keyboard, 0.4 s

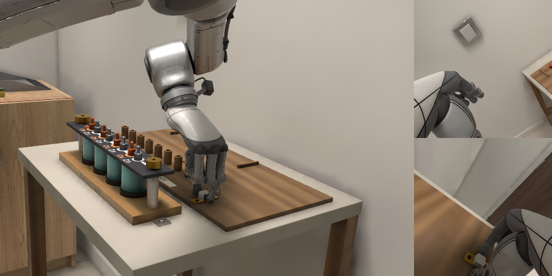R 16 316 757, 2 100 -3, 56 -4 -83, 12, tips 15 31 134, 16 71 135, 7 47 80, -11 44 71. L -365 38 1231, 0 100 0, -81 0 -59, 104, tips 9 10 133, 25 -112 135, 6 -113 135, -11 -113 131. Base. Camera 343, 2 28 96, 100 -7 0

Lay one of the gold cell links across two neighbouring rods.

R> x7 thumb 0 4 0 index 0 -6 0
